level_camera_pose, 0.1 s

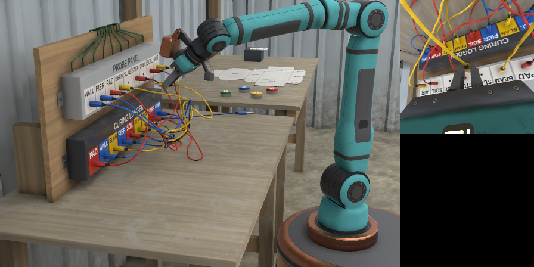R -106 389 1790, -65 71 29, -40 1 -92, 15. Camera 637, 0 30 95, 100 1 0
R473597697435571529460501408015

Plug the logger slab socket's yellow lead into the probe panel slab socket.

R461596696432571520472500404007
